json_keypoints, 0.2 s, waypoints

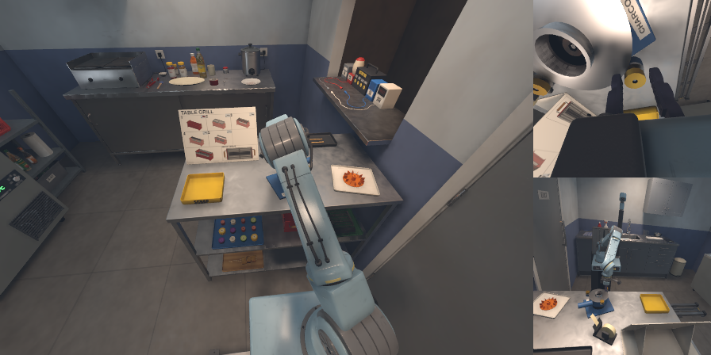R 662 42 985, 1 0 -100, -99 12 -1, 34. Base. Head -6 44. Camera 22 176 1581, 71 -7 -70, -10 -100 0
{"arm": {"points": [661.4, 42.4, 1104.7, 689.0, 39.1, 984.9, 635.1, 45.4, 984.6]}, "base": [0.0, 0.0, 0.000], "head": [-0.098, 0.772]}

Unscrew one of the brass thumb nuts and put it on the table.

{"arm": {"points": [657.9, 36.1, 1104.7, 680.4, 19.8, 984.9, 636.4, 51.4, 984.6]}}
